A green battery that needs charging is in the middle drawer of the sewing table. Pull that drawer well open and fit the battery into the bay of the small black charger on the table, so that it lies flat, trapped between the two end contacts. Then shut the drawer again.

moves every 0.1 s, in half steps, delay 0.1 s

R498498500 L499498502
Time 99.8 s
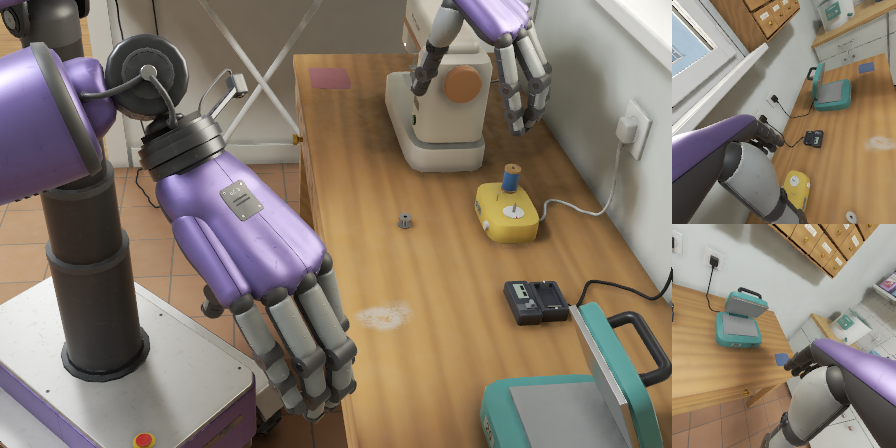C536 R488665418500600500578500438168t526482716i537682718m507683719r478684713l451681680e346612397 L564653554500600500422500562168t526518716i537318718m507317719r478316713l451319680e536631687

hold
R499498502i501500500m501500500r500482502l500496502
Ri503500500m502500500r501428488l503461511
Ri504500500m503500500r503398448l510407492 L496498501
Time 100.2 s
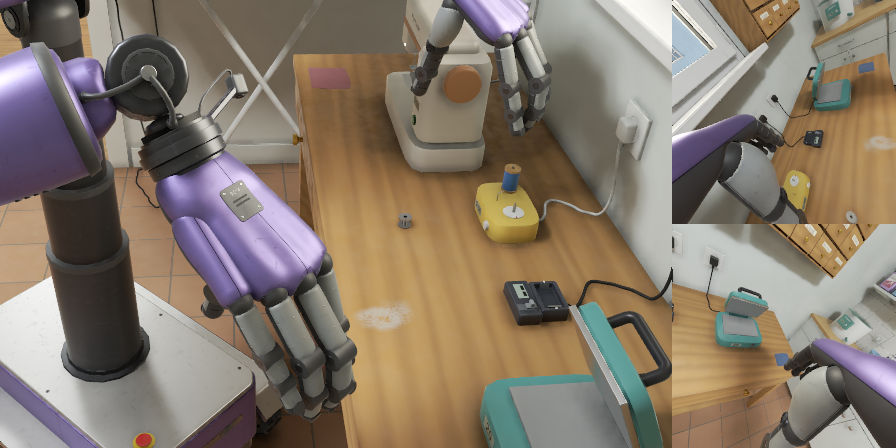C536 R488665418500600500578500438168t526482716i538682718m508683719r478653714l452668686e346612397 L564653554500600500422500562168t526518716i537318718m507317719r478316713l451319680e536631687

Rm503500500r504415408l513396443
Rr503463421l509436421
Rr501494460l502484440 L499498502
Rl500501478
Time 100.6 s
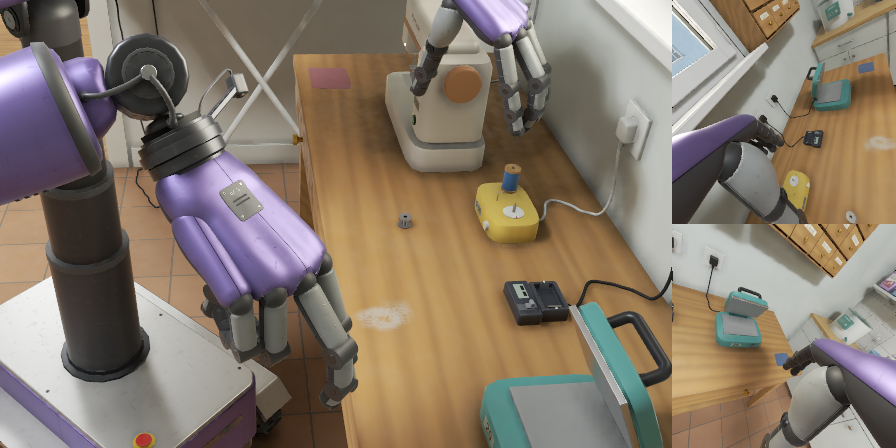C536 R488665418500600500578500437168t526481716i541682718m511683719r482570621l463566620e346612397 L563653554500600500422500562168t526518716i537318718m507317719r478316713l451319680e536631687

Rr501500497l502499494
Rl501500497 Li499500500m500503500
Rl501500497 Li496500500m500534497r500518502l500504502
Rl500501498 Li493500499m501577474r501572489l503539511
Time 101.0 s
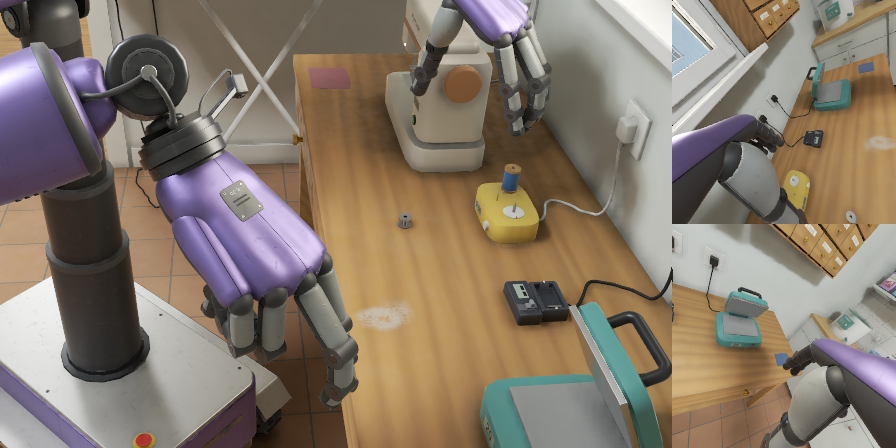C536 R488665418500600500578500438168t526481716i541682718m511683719r483570616l463567607e346612397 L563653554500600500422500562168t526518716i536318718m507320719r478317713l451319680e536631687

Rl500501498 Li492500499m503593433r503602448l510593492
Li494499499m503565426r504585407l513604443
Rl500501498 Lm503526449r503537421l509564421
Li499500500m501506481r501506460l502516440
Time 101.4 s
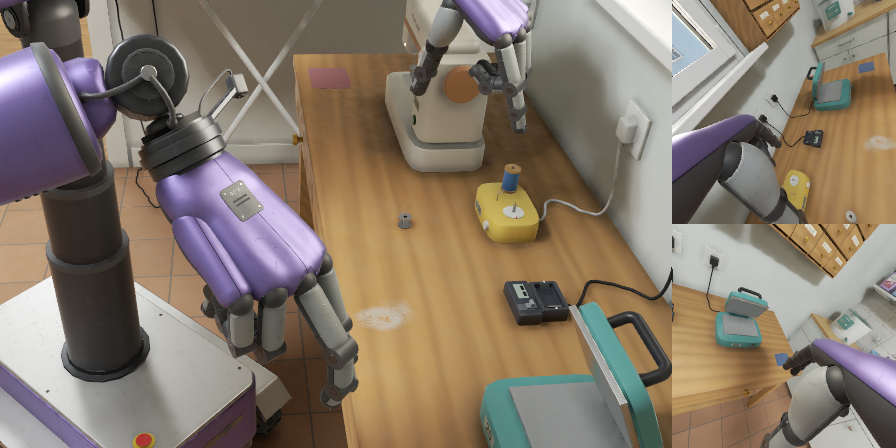C536 R488665418500600500578500438168t526481716i541682718m511683719r483570616l463568605e346612397 L563653554500600501422500562123t526519716i527317717m510422647r482430638l462430648e536631687

Lm501501489l500499478
Lm500500492r501500497l502501494
R495498514497498497500t500506502i501490501m500493500l501500500 L494494499t500494501i500514502l501499495
R487502542492494492500t500512502i501485501m500488500 L482484494t500488501i500519502
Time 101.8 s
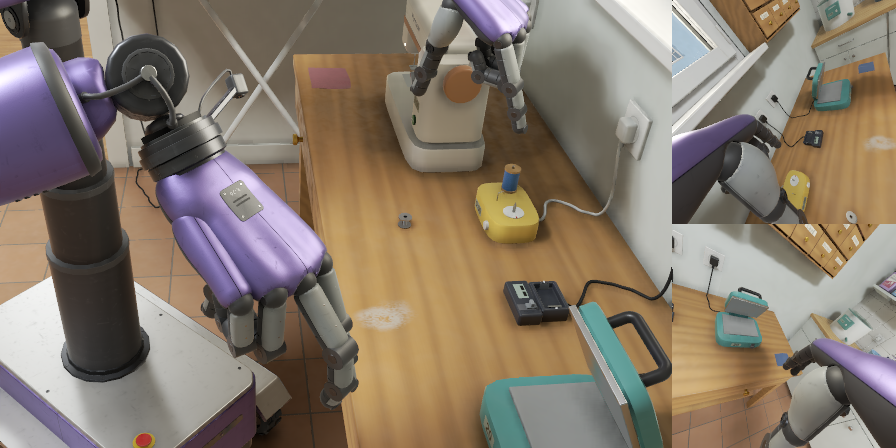C536 R488665418500600500578500438168t526481716i541682718m511683719r483570616l462568604e346612397 L563653554500600500422500562122t526519716i527318717m511424631r483430617l463434609e536631687

R478508573485488487500t500511501i500487500m500488500 L469472489t500488501i500516501
R470512593479484482500t500511500i500489500m500488500 L459464485t500487500i500512500
R469516606478482478500t500509499i500488500m500488500e481542517 L454464480t500487500i500513500
R469520612480482478500t500511500i500488500m500488500e484546518 L449468475t500487500i500513500
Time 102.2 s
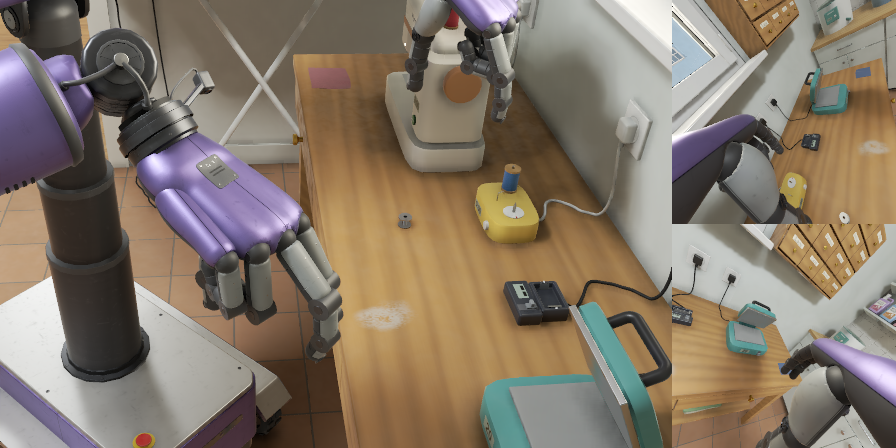C536 R483667436516598486583479448138t527499718i541660719m511664719r483570616l463568604e339619399 L556647550500600500421501562089t526499718i527344719m511424630r483430616l463432605e538631680

R469520612480480478500t500511500i500488500m500488500e485550522 L444474470t500487500i500512500
R469522612482480477500t500512500i500488500m500488500e482554527 L441482467t500488500i500512500e519494432
R469524612484480477500t500511500i500488500m500488500e478556530 L440492463t500489500i500512500e527468447
R470532610485478479500t500511500i500488500m500488500e473556533 L441502460t500489500i500512500e528460454
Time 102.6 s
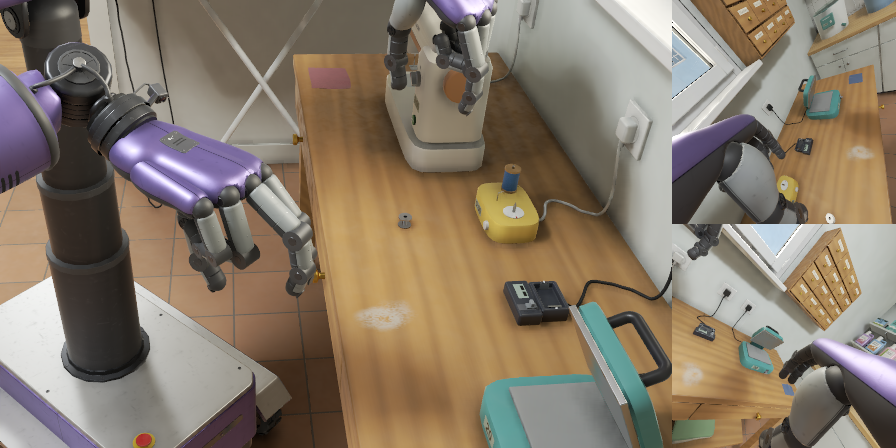C536 R479669456535590476582458462111t527511718i541646719m511651719r483570616l463568604e335628403 L545643544501600500421501562068t527485718i527358719m511424630r483430616l463432605e541631670

R474544607486478477500t500510500i500488500m500488500e467558536 L442512462t500489500i500512495e515484451
R476558600486480475500t500510500i500488500m500488500e460556538 L442516462t500489500i500512488e509492451
R479570593488480474500t500510500i500488500m500488500e455552537 L439516461t500490500i502512481e511488452
R483580584490478474500t500510500i500488500m500488500e455544535 L441512460t500490493i501506487e513480452
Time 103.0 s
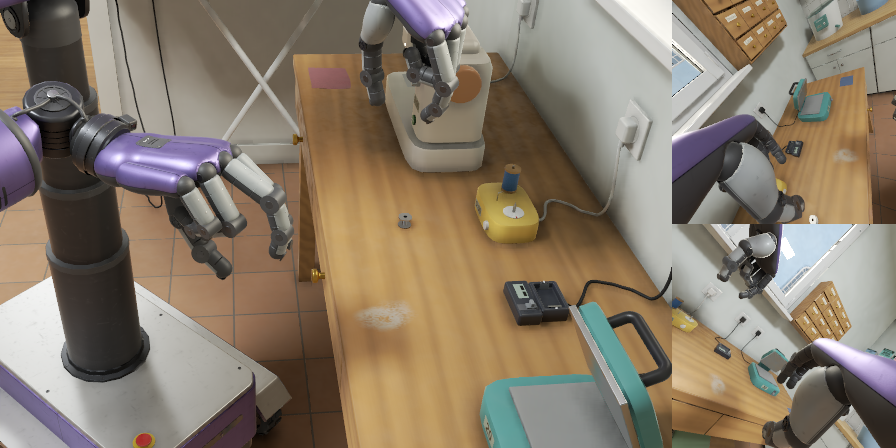C536 R475679479558576470575436482079t527526718i541629719m511633719r483570616l463568604e325646415 L531647534501600501421500562043t526470718i528378706m511424630r483430616l463432605e546625657

R487590577492478473500t500510500i500495500m500488500e460538532 L442514462t500490487i501503491e511482450
R490596570491478471500t500510500i500495500m500495500e470534532 L444516462t501491483i500502497e511478452
R491600566491476471500t500510500m500495500e487530532 L444516462t501493486e509478451
R492602563493476471500t500501500m500498500e505530532 L444514462e509476449
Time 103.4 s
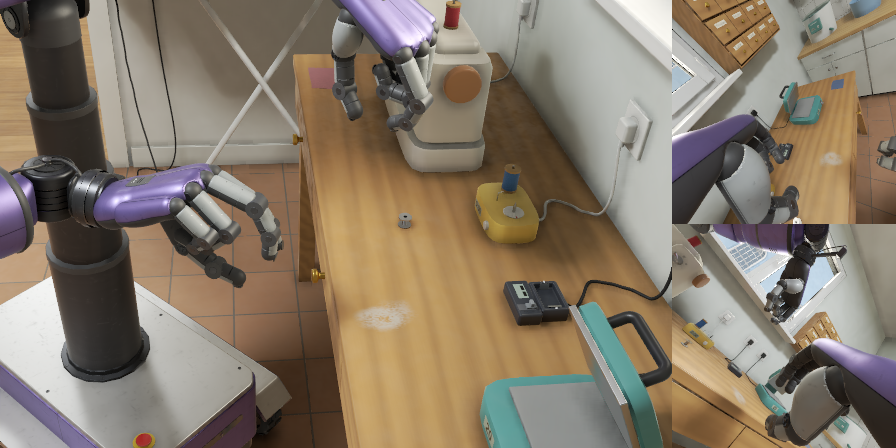C536 R474695493575560473561421497059t527537718i541621719m511623719r483570616l463568604e319654422 L521650527501600501421501562029t528458702i529381698m511424630r483430616l463432605e548621648

R494602561494478473500t500508498i499494499m500492498r500501497l500501497e527534535 L444514462t501498496e507476449
R494602561494480475500t500504500i500500499m500499500r500501500l500501500e544538541 L447514465t500499503i501503499m500500499r500499499l500500499e507472451
R498598562494480475500t500508499i500497499m500497499r500500498l500500499e558540548 L450512469t500502504i500501500m500499500e508464455
R508590562496480476500t500498501i501503501m500503501r500500502l500499502e570542555 L454510470t501499498i500499500m500500501e509464461
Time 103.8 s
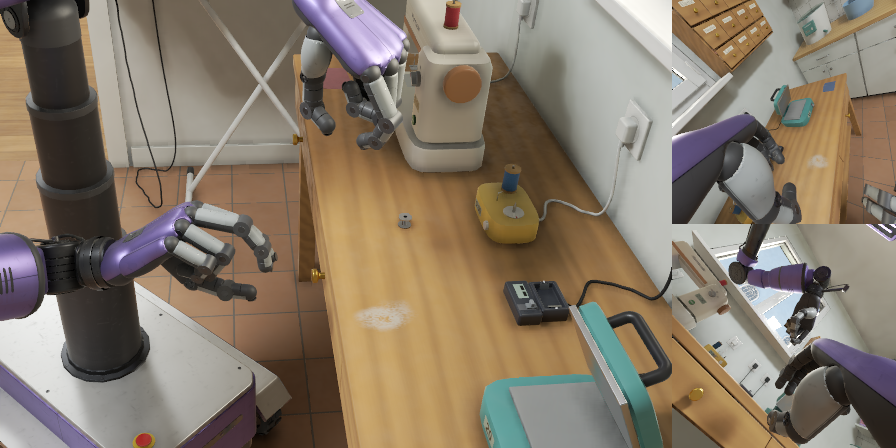C536 R473715507591537483539408510048t527544717i541618719m511618719r483571615l463569603e322663432 L509654518501600501421501562026t528456699i529383697m511424629r483430615l462432604e550615635

R516582560497482480500t500501500i500500501m501500500r500500501l501499501e577542564 L459510473t501498496i500499500r500500501l501500500e504472466
R522574559496486484500t500498501i500502501m500502501e578540570 L464508478e499488469
R526564558496488484500i500501500 L466506479e498488474
R531554552497488486500 L469508481e502476475
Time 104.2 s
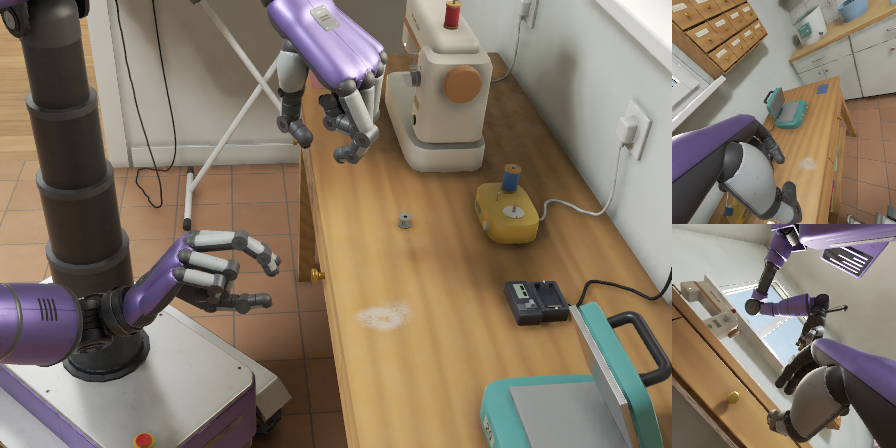C536 R477730521599514495515402516049t527544718i541619720m511619719r483570616l463568604e338674448 L501656512501600501421500562025t529454696i529382698m511424630r483429616l463432604e550609624

R534546550500490490500 L471506482e501480477
R535538545500492492500 L472506484e499484480
R535532543498492492500 L472506486e501474479
R531526536497496497500 L476504485e502474481
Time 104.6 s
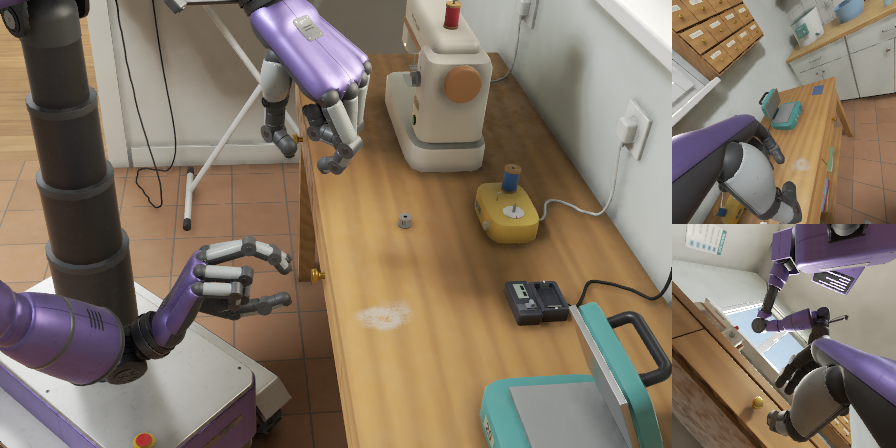C536 R483739532600498505497401516051t527543718i542620719m511620719r483570616l463568604e355681470 L495658508501600501421500562025t529454696i529382698m511424630r483429616l463432604e550604616

R526520531499500502500 L478502487e499492488
R518512523499502506500 L484500493
hold
hold
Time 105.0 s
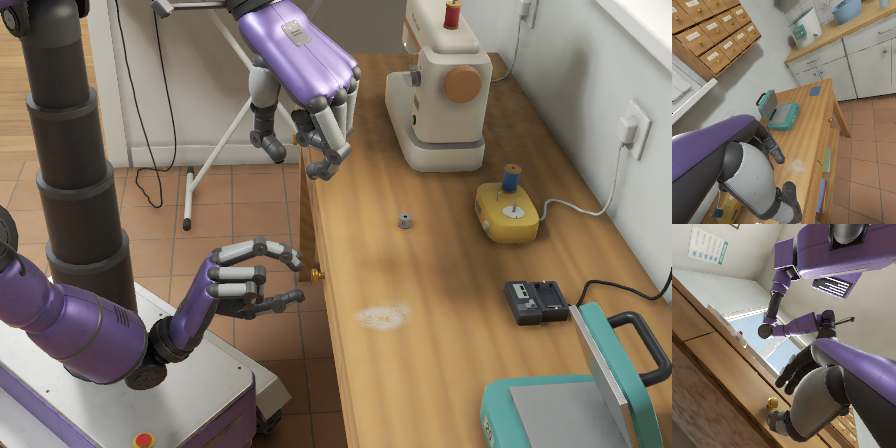C536 R488743538600495507494402516051t527543718i542620719m511620719r483570616l463568604e364683487 L491659506500600501422500562025t529454696i529382698m511424630r483429616l463432604e549601611

hold
hold
hold
hold
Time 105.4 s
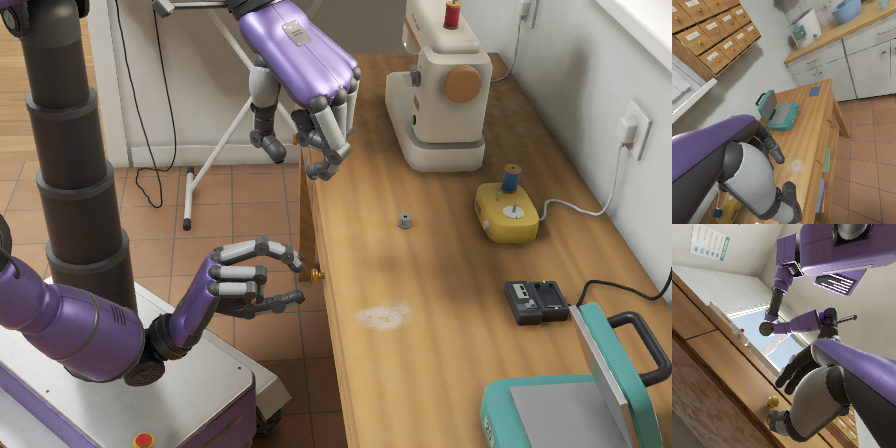C536 R488743538600498506496401517051t527543718i542620719m511620719r483570616l463568604e363683484 L491659506500600500422500562025t529454696i529382698m511424630r483429616l463432604e549601611

L496498501
L495498503
hold
hold
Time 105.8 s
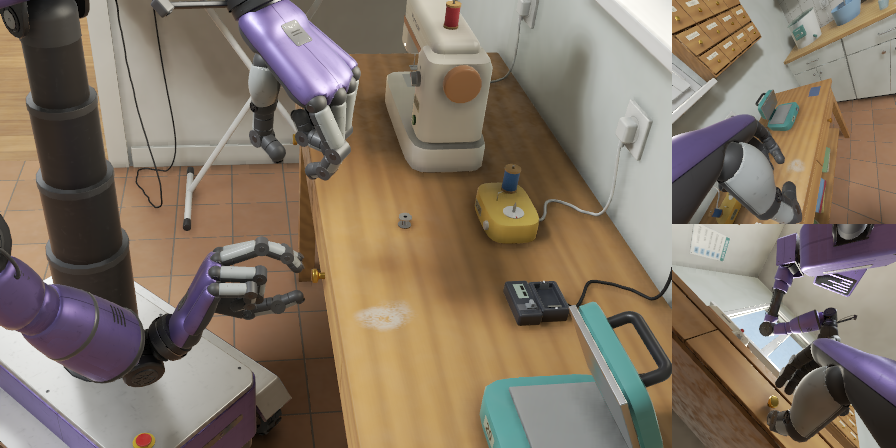C536 R488743538600497507496401517051t527543718i542620719m511620719r483570616l463568604e363683484 L491659506500600500422500562025t529454696i529382698m511424630r483429616l463432604e549601611

R500496502t500502500i500499500m500499500 L498498500
R511492502t500506500i500495500m500495500
R525488502t500506500
R532488505498498500500t499506500i500495500m500495500
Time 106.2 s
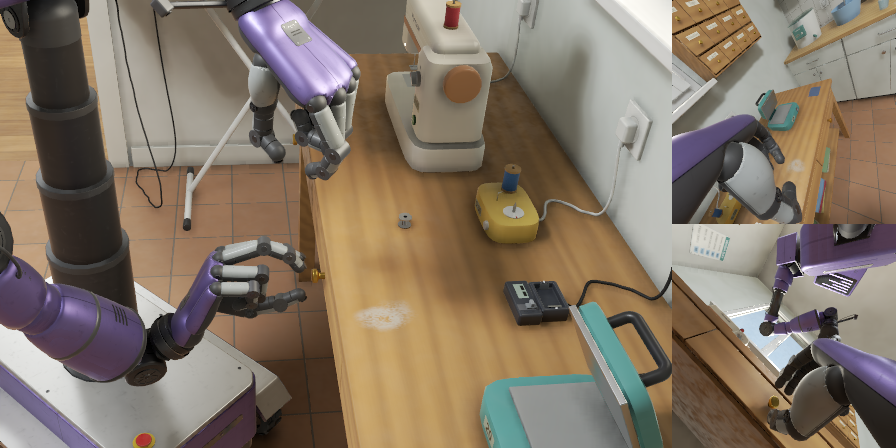C536 R491742538600497507496401517042t527548718i542616719m511616719r483570616l463568604e365682485 L491659506500600500422500562025t529454696i529382698m511424630r483429616l463432604e549601611

R530492505t499505500i500495500m500495500
R524496505500500500500t500505500i500495500m500495500
R517496504t500505500i500495500m500495500
Rt500505500i500495500m500495500
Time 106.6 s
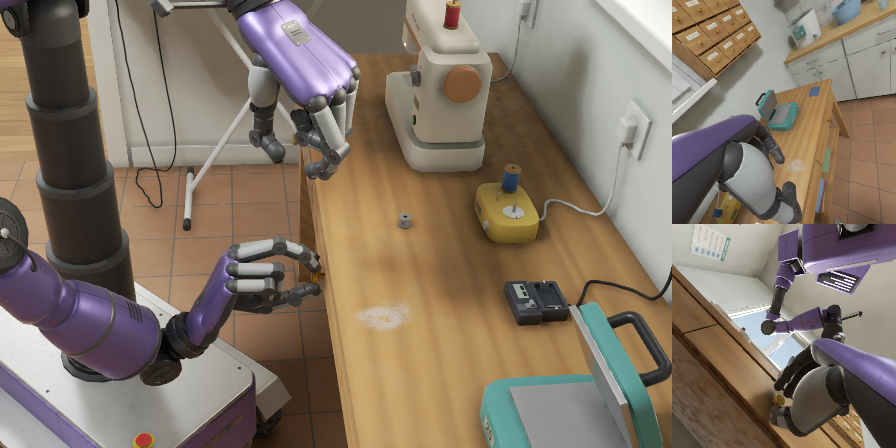C536 R496741538600497508495402517031t526554718i542611720m511610719r483570616l463568604e368681487 L491659506500600500422500562025t529454696i529382698m511424630r483429616l463432604e549601611

Rt500505500i500495500m500495500
R498498500t500500499i500494500m500495500
Rt500499499i500494500m501495500
Ri500494500m501495500
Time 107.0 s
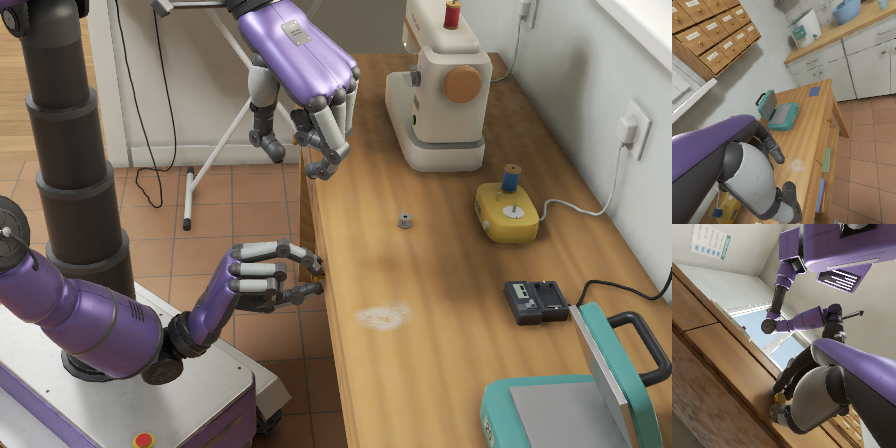C536 R497741538600497507496402517022t526556718i542604720m511604719r483570616l463568604e369681488 L491659506500600500422500562025t529454696i529382698m511424630r483429616l463432604e549601611

Ri500494500m500494500
Rt501510498i499495498m499496498r499500498l500501498
Rt502521494i498491496m499492495r500500495l501500496
Rt503529491i497488494m499488493r500500495l501501495
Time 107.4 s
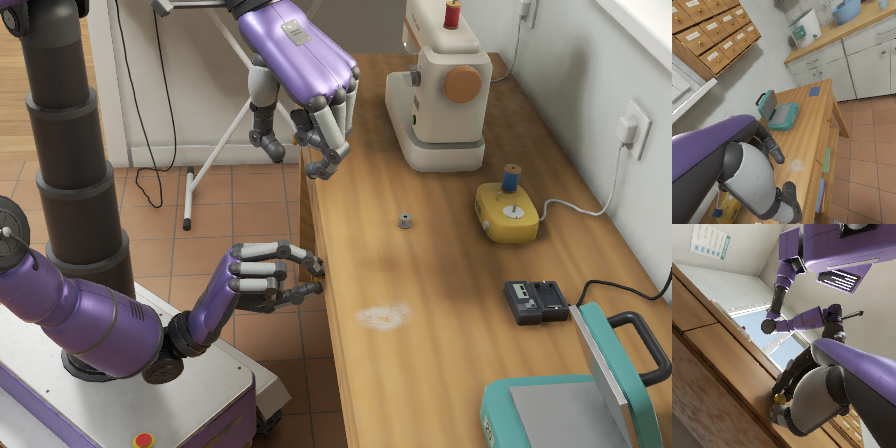C536 R497741539600497507496402517018t526556717i542600720m511601720r483570614l463569603e369681488 L491659506500600500422500562025t529454696i529382698m511424630r483429616l463432604e549601611

Rt502524492i497488495m500489494r500500495l501501496
Rt502519495i498489497m500490496r500500495l501501496
R496496501t502522493i497488496m499489495r500501495l501501496
Rt502521494r500501495l501501496
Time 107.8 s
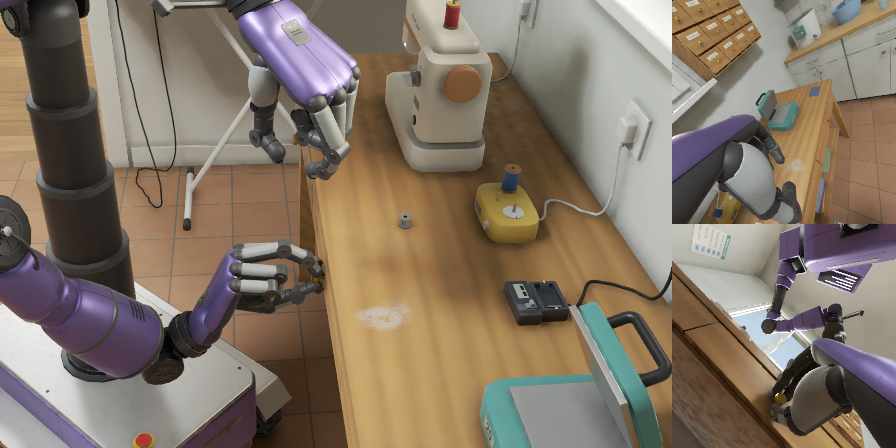C536 R497741538600497507496402517016t527558717i542600719m511601719r483570608l463570597e369681488 L491659506500600500422500562025t529454696i529382698m511424630r483429616l463432604e549601611

Rt501518495i498490496m499491496r499501495l500501496
Rt502523493i498488495m500489495r499501495l500501496
R490496500t502526492i497487495m500488495r499501495l500501496
R481496498t502527491i497486495m500487494r500502497l500501497
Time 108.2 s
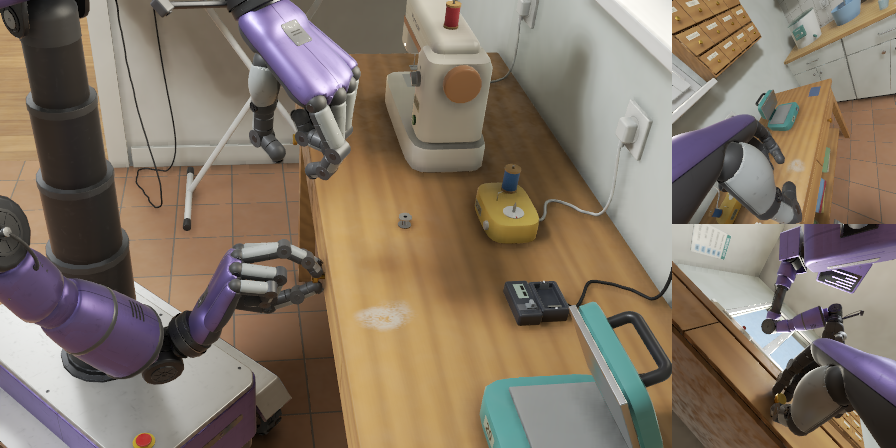C536 R497741538600497507496402517016t526558717i542600719m511601719r483571601l462572591e369681488 L491659506500600500422500562025t529454696i529382698m511424630r483429616l463432604e549601611

R469498497r500502498l500502498
R456498496r499503498
R443498495
R435498493
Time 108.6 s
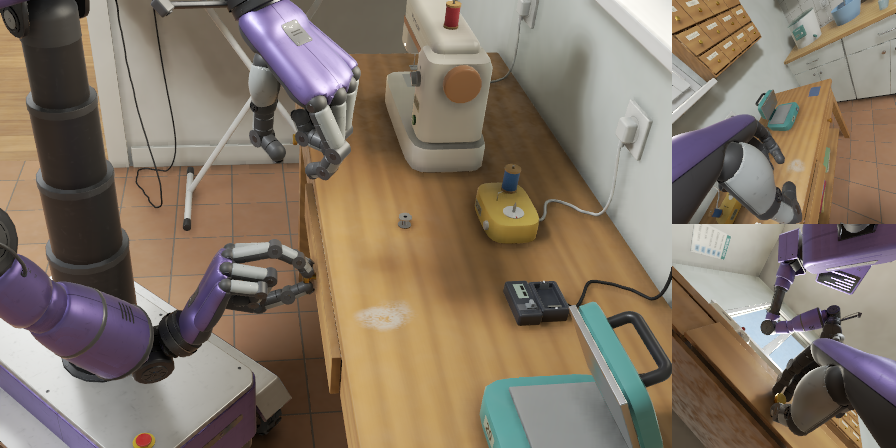C536 R492741538600498507497402517016t526558717i542600719m511601719r482574598l462573589e366682484 L491659506500600500422500562025t529454696i529382698m511424630r483429616l463432604e549601611

R424498491
R416498491
R407500489
R401500488
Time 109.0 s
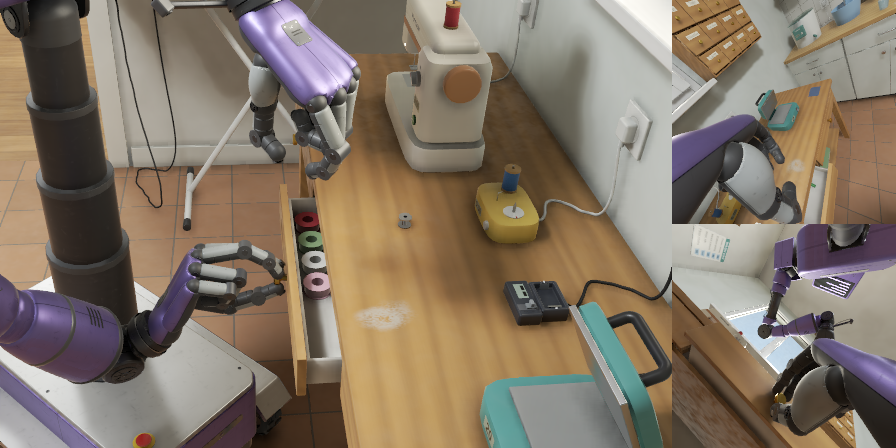C536 R477741536600499506498402518016t526558717i542600719m511601719r482574598l462574589e355682474 L491659506500600500422500562025t529454696i529382698m511424630r483429616l463432604e549601611

R401500488
R401500488
R403500488
R407500487
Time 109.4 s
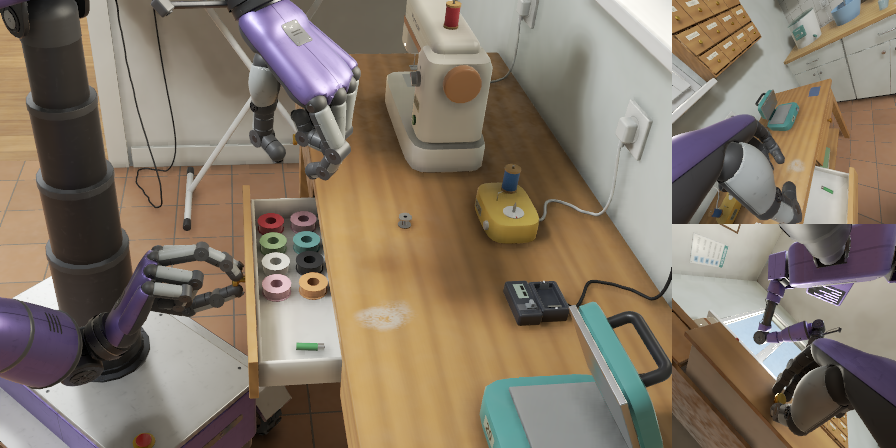C536 R457741534600499507498402518016t526558717i542600719m511601719r482574598l462574589e343682466 L491659506500600500422500562025t529454696i529382698m511424630r483429616l463432604e549601611

R415500489
R420500490
R426500491
R432500489
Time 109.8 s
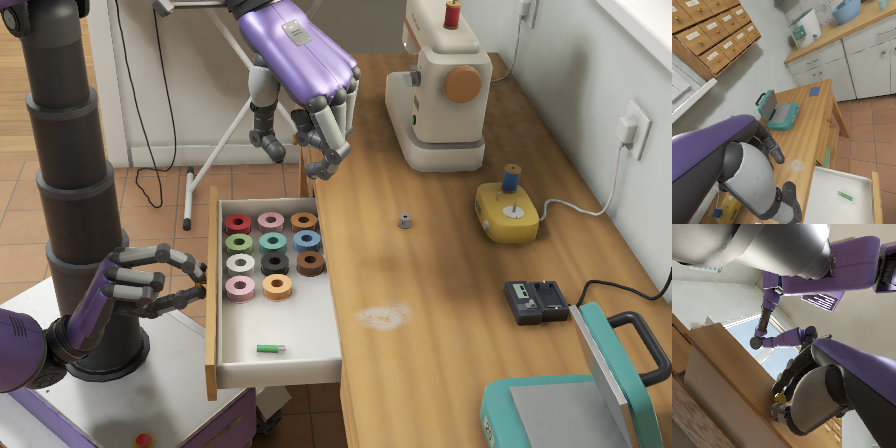C536 R441741532600499507497402517016t527558717i542600719m511601719r482574598l462574589e333681462 L491659506500600500422500562025t529454696i529382698m511424630r483429616l463432604e549601611

R439500492
R445500492
R451500493
R457500492
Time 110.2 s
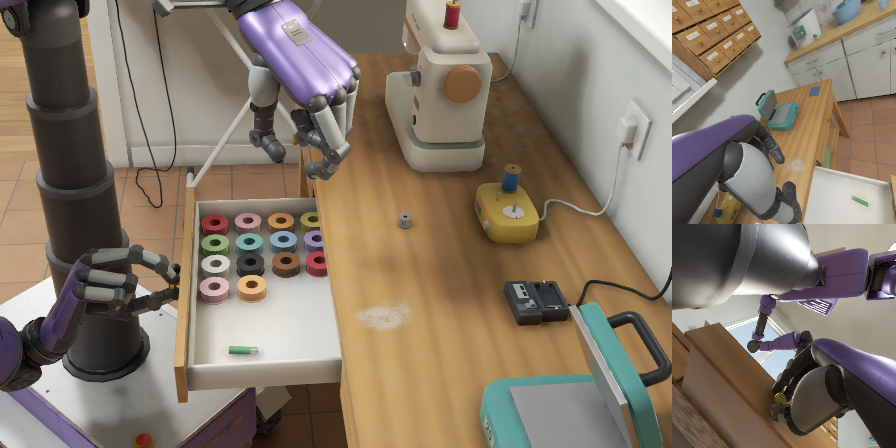C536 R429741531600498507497402517016t527558717i542600719m511601719r482574598l462574589e326680459 L491659506500600500422500562025t529454696i529382698m511424630r483429616l463432604e549601611

R464500494
R470500495
R480500494
hold
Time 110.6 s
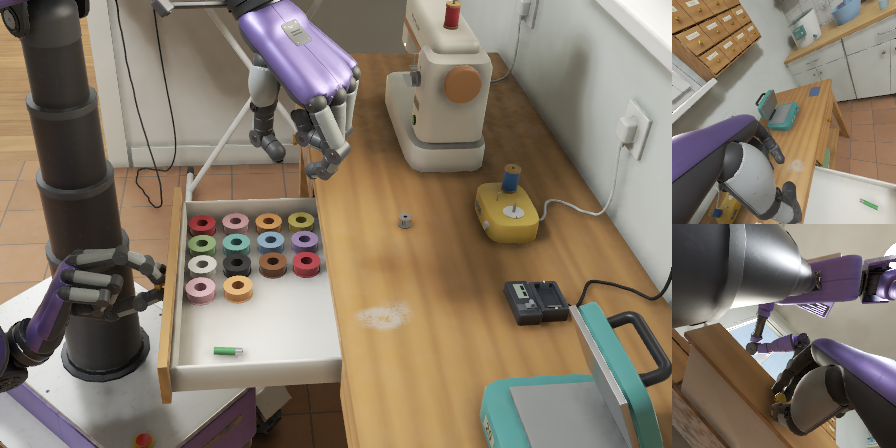C536 R424741530600498507496402517016t527559717i542600719m511601719r482574598l462574589e323680458 L491659506500600500422500562025t529454696i529382698m511424630r483429616l463432604e549601611

hold
L489504498500518500500t500497499i500504500
L480510494500538500500t500489500i501511501
L475514491500550502500i501512500e519488555
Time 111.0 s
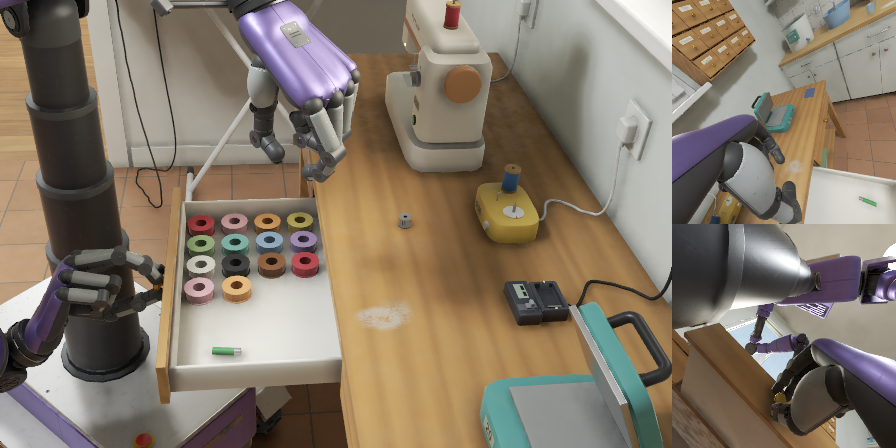C536 R423741530600497507496402517016t527559717i542600719m511601719r482574598l462574589e323680458 L490660506500600501428500570022t529453695i529384698m511424630r483429616l463432604e550601613

L473516490500556502500t500494500i500505500e523486564
L471516490499562504500i500504500
L471516490497562505500i500503500
L471518490495562505500t500499500
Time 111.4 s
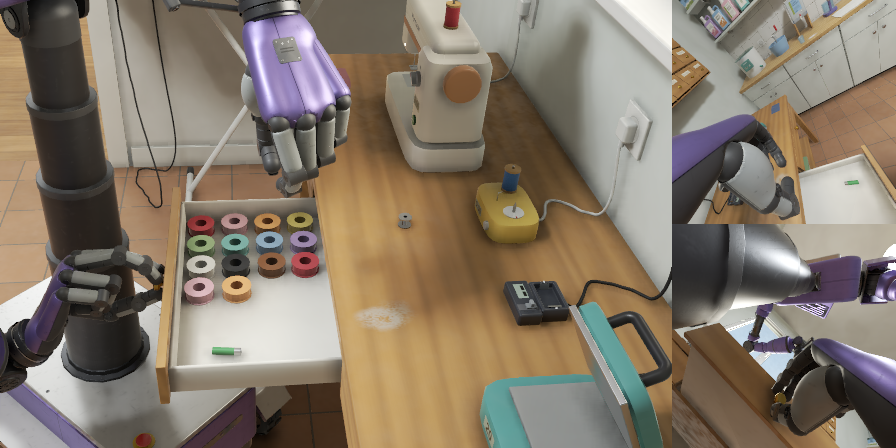C536 R423741530600497507496402517016t527559717i542600719m511601719r482574598l462574589e323680459 L484664503502600505466496594010t529444696i530392699m511424630r483429616l463432604e553597621

L471520488495564505500t500497500e511494549
L473520488497562505500t500498499i500504498m500499499r500500499l500500499e510490535
L473518490497562507500t500498500i501501499m499499500r499500500l500499500e505494519
L473520490495560505500t500499500i501503499m499499499r499500499l500500499e502494508
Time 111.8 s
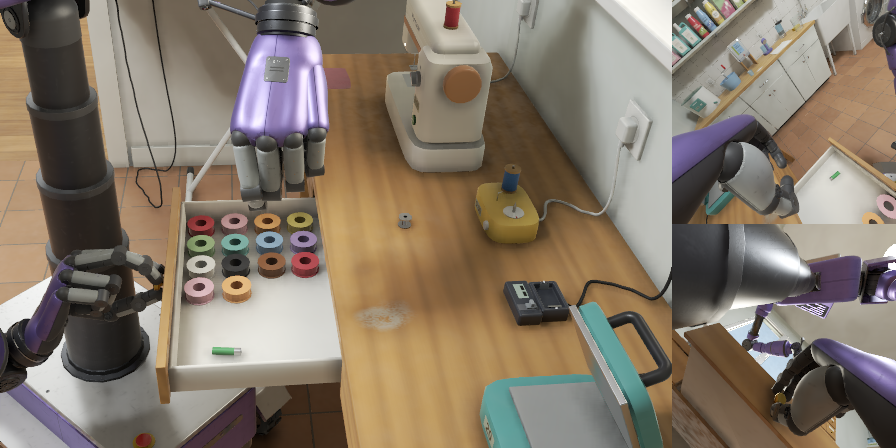C536 R423741530600497507496402517016t527558717i542600719m511601719r482574598l462574589e323680458 L479669501503600506515494599006t529442695i530395698m511424629r483429615l463432604e555593627

L473522490495558505500t501497499i502505498m499500495r500500495l501499496e503482493
L475522491497556505500t500499500i500500501m499500501r500500501l501500500e499484480
L477522491499556504500i500498501r500500502e493502469
L478524493499554502500e487518462
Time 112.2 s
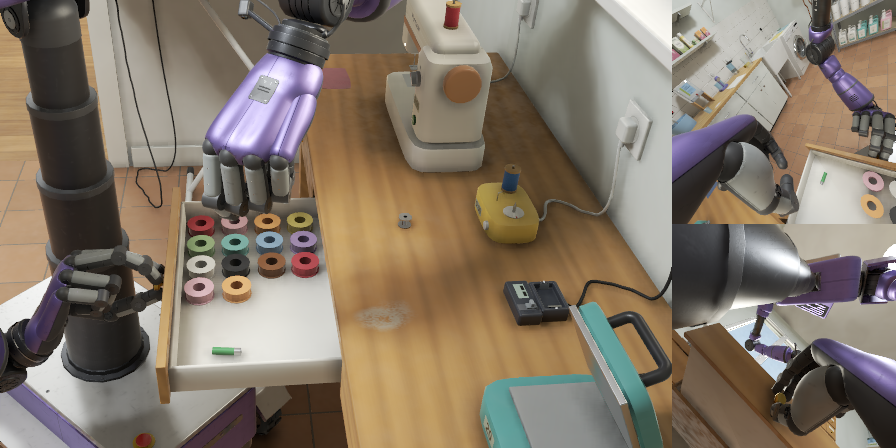C536 R423741530600497507496402517016t527559717i542600719m511601719r482574598l462574589e323680458 L474675499504600505558494581003t530440695i532397698m510424628r483430614l463431603e556588623

L478524493499554502500l500500501e483526455
Rt500527491m499488495r500502499 L478526493500556502500
L478528493500560500500
L480530492500562498500
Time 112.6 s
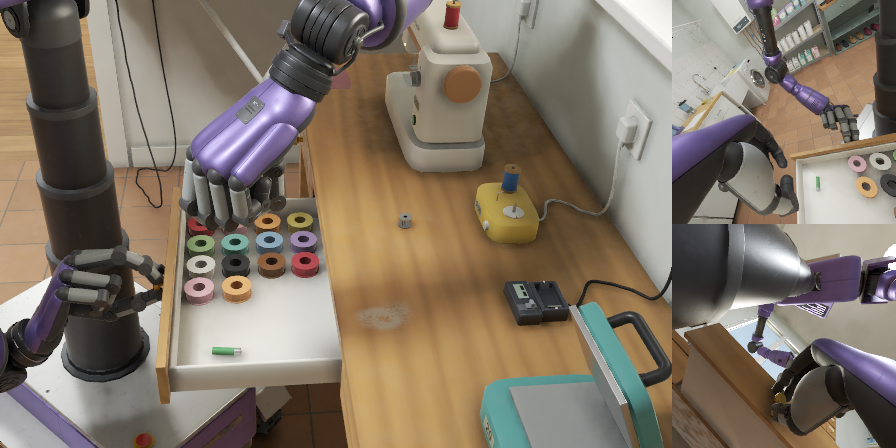C536 R423741530600497507496402517016t527559717i542600719m511601719r482575598l462574589e323680458 L470681497505600502588494547005t529440695i532395698m509424630r483430616l463431604e552591614

L480532494501562498500
L480532494503560497500m499500500e455524414
L481534496503560495500i501500500e453516412
L483532496501562494500e449516413
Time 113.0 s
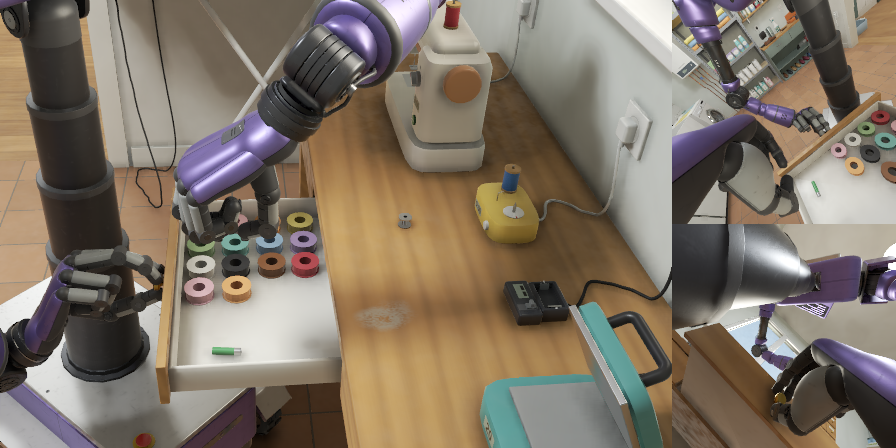C536 R423741530600497507496402517016t526559717i542600719m511601719r483575598l462574589e323680458 L466689495506600499600494494005t529441695i532395698m509424630r483430616l462431604e543598595

R493498497 L485534497501562494500e445516414
L487534497501562494500e444510417
L489536498501562494500i499500500e442508419
L490536500501564494500e441506425
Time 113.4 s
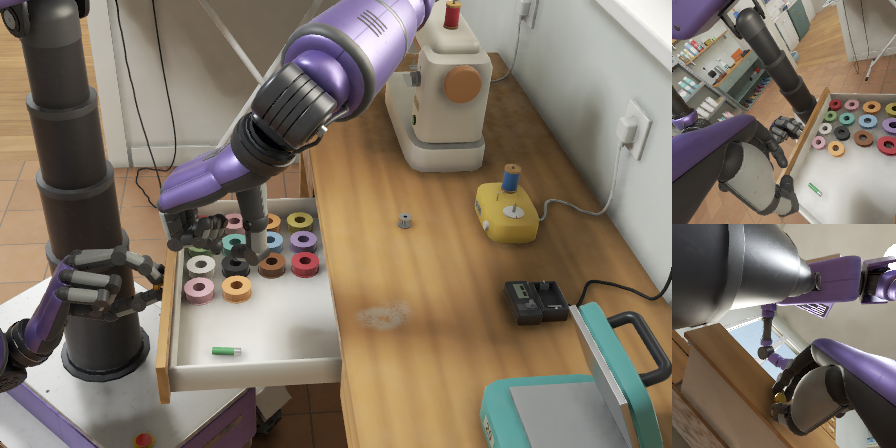C536 R423741530600497507496402517016t526559717i542600719m511601719r483575598l462574589e323680458 L464696494506600495588492453005t529441695i533395698m509424630r483430616l462431604e535599583

L490534500501564494500e440506430
L492534500499562494500i501500500e444502435
L494536501499562494500e445522447
L497534503498564492500e441552460
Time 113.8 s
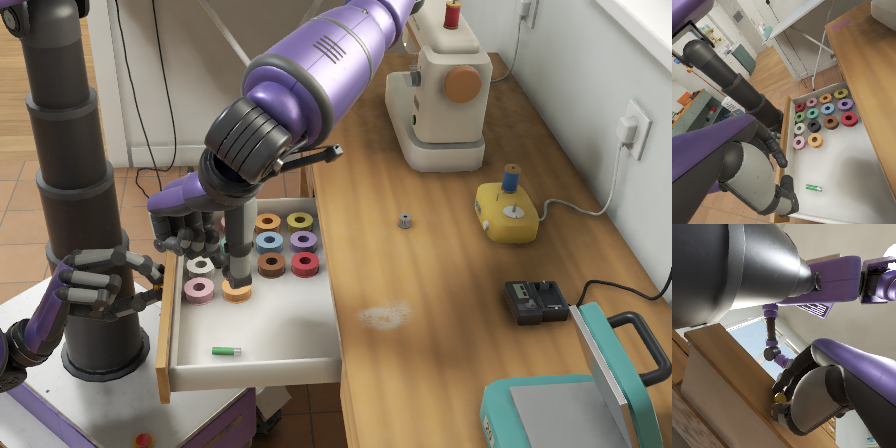C536 R423741530600497507496402517016t526559717i542600719m511601719r483575598l462574589e323680458 L463704494503600491555490417005t529441695i533395698m509424630r483430616l462431604e525600570

L497536503499562494500e448548469
L498536500499560494500e451544475
L498534500498560492500e460528477
L497544503498548492500m501500500e465530483
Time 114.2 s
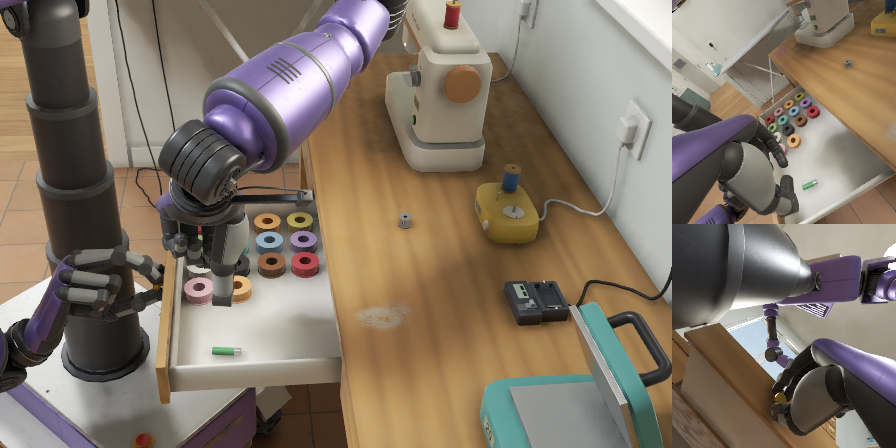C536 R423741530600497507496402517016t526559717i542600719m511601719r483575598l462574589e323680458 L462712494498599489509489401005t529441695i534395698m509424630r483430616l462431604e516609565

L499558502499526494500i499500500e464550494
L499568502499510496500e466556502
L499568502e474540502
L498558500e476536502
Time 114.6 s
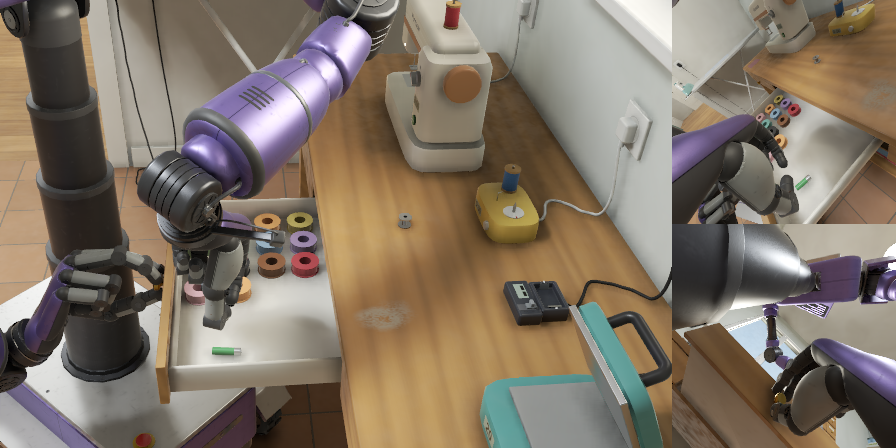C536 R423741530600497507496402517016t526559717i542600719m511601719r483575598l462574589e323680458 L462725494497599489489489401005t529441695i533395698m510424630r483430616l462431604e510618564

L498550500i499500500e473548508
L499538502e476544510
L499532504i499500500m501500500
L499520502i499500500
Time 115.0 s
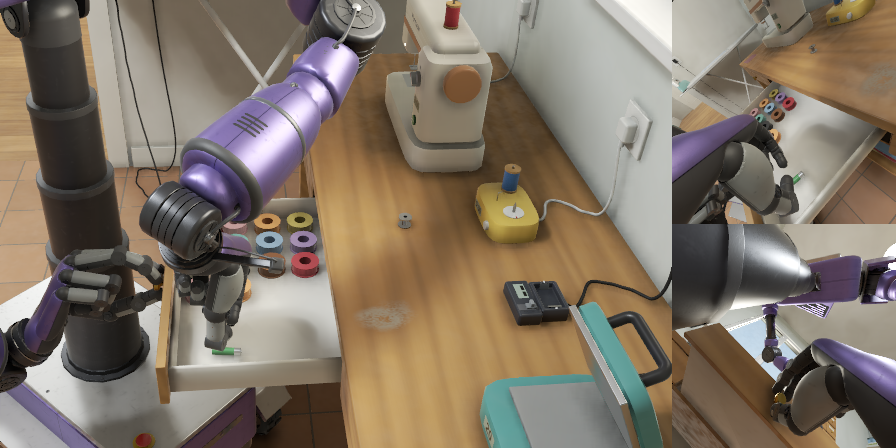C536 R423741530600497507496402517016t526559717i542600719m511601719r483575598l462574589e323680458 L462736494498599489490489401005t529441695i532395698m510424630r483430616l462431604e505627566

hold
Li499500500
hold
hold
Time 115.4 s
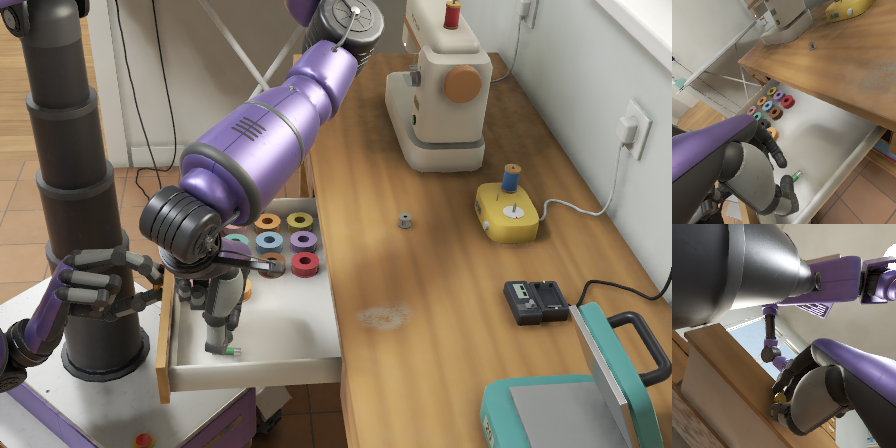C536 R423741530600497507496402517016t526559717i542600719m511601719r483575598l462574589e323680459 L462737494499599488490488401005t529441695i531394698m511424630r483430616l462431604e505628566

L496502501
L496506501
L495508503
L495508503i500501500
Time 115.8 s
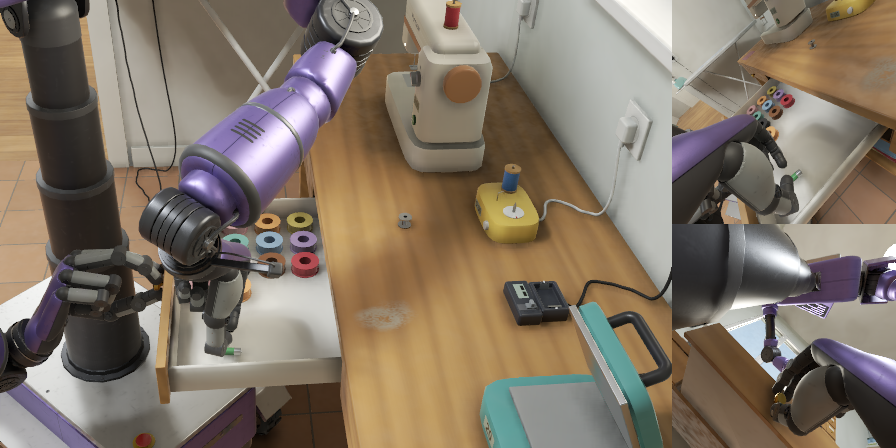C536 R423741530600497507496402517016t526559717i542600719m511601719r483575598l462574589e323680459 L462739494499599488490488401005t529441695i531394698m511424630r483430616l462431604e504628566

L495508503m499500500
L495508503
L495508503500498500500
L497510503i501500499
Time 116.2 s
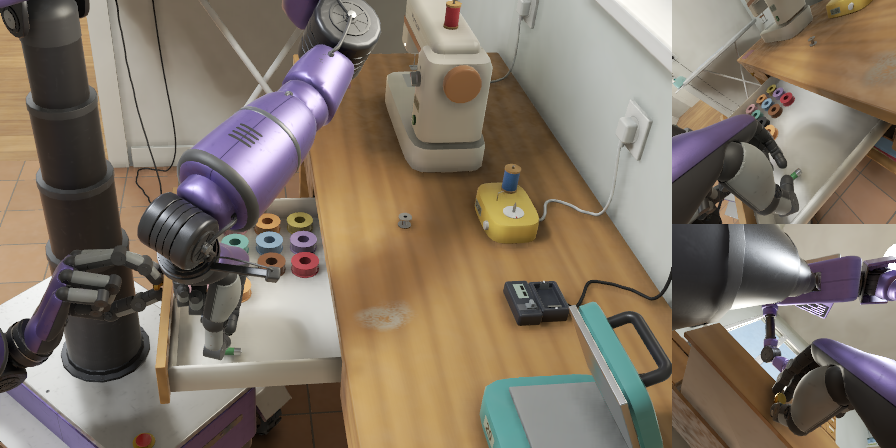C536 R423741530600497507496402517016t526559717i542600719m511601719r483575598l462574589e323680459 L461741494499599488490488401005t529441695i531395698m510424630r483430616l462431604e503630566

L496510501
L496508501
L496508501
L497510503
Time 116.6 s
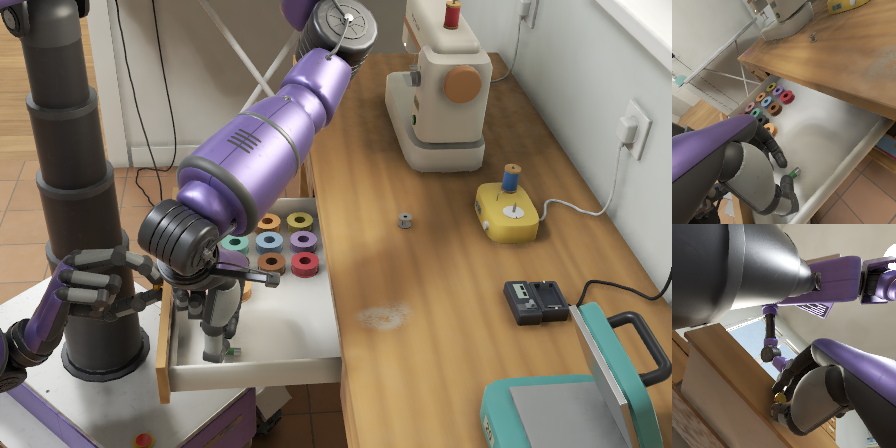C536 R423741530600497507496402517016t526559717i542600719m511601719r483575598l462574589e323680459 L461743494499599488491488401005t529441695i532395697m510424630r483430616l462431604e502631566

L497510503
L498508500
L498508500
L499510502
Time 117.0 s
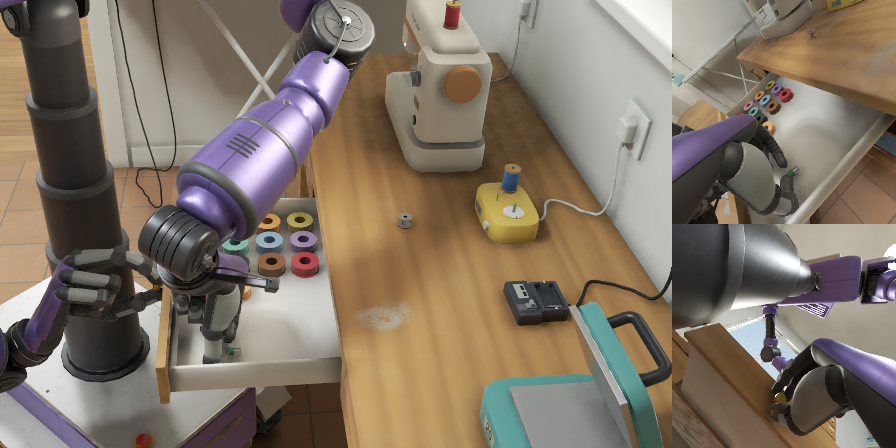C536 R423741530600497507496402517016t526559717i542600719m511601719r483575598l462574589e323680459 L461746494499599488491488401005t529441695i532395697m510424630r483430616l462431604e501632566

L499510502
L499508502e487512499
L498510500i499499501e484518502
L498514500i499499502e482520502
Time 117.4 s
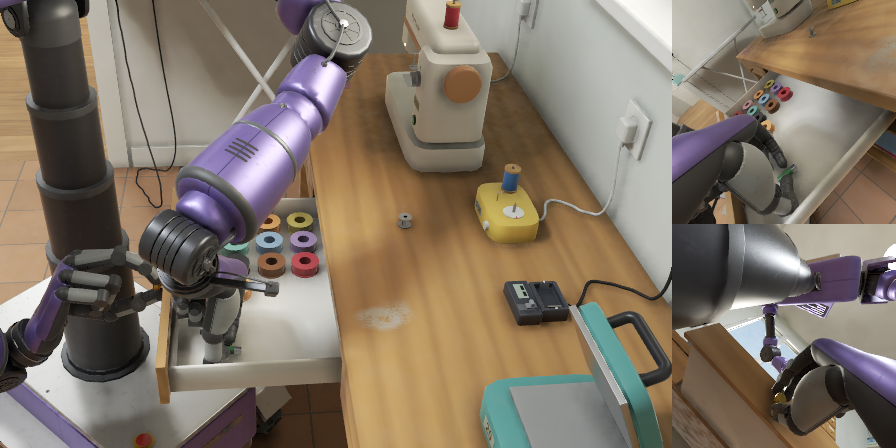C536 R423741530600497507496402517016t526559717i542600719m511601719r483575598l462574589e323680459 L461748494499599488491488401005t529441695i532396696m510424630r483430616l462431604e500633567

R498498500 L498496500e496494493
Li498498504
hold
R498498500 L499502502i498498502
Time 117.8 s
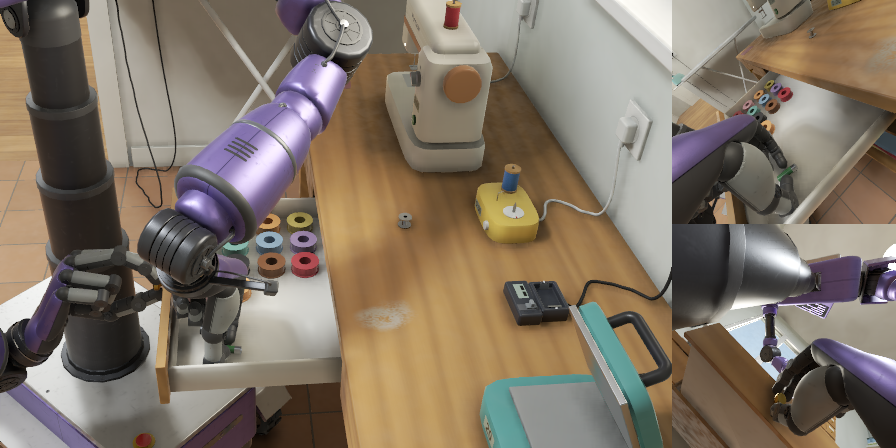C536 R423741530600497507496402517016t526559717i542600719m511601719r483575598l462574589e323680459 L461747494499599488491488401004t529440695i531396698m510424629r483430616l462431604e500633567

Lm499499501
Li499497502
Lt500495500i502504501
L498504500i503505500m498499501
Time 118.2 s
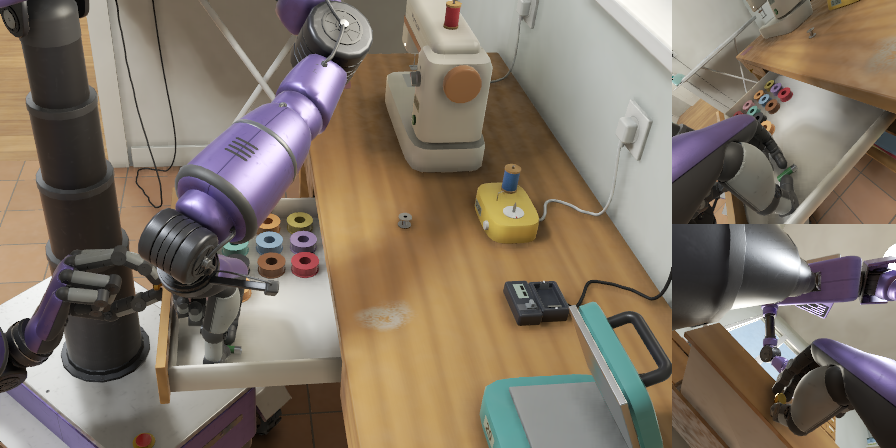C536 R423741530600497507496402517016t526559717i542600719m511601719r483575598l462574589e323680459 L461747494499599488491488401004t529440695i531396698m509424630r483430616l462431604e500633567

L498506500
Lt500497500i501505500
Lt500501500i499501500m501500499r500500499l501500499
Lt500498499i499502499m502500495r500500496l501500496
